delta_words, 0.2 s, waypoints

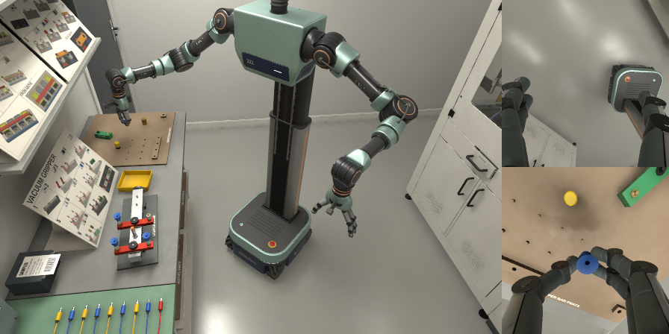R -603 917 1360, -5 100 6, -63 -8 77, 13, tips 0 -15 145, 12 15 146, -12 14 146. L 296 908 741, 0 100 0, -78 0 63, 126, tips 0 75 145, 12 -74 147, -12 -74 147. Base. Camera 1046, 1 66 75, 100 -1 0

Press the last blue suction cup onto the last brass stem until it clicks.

R left 17 up 31 near 20 cw 1 tipright 1 close 13t500510496i500492497m500493497 L near 1 B500500500
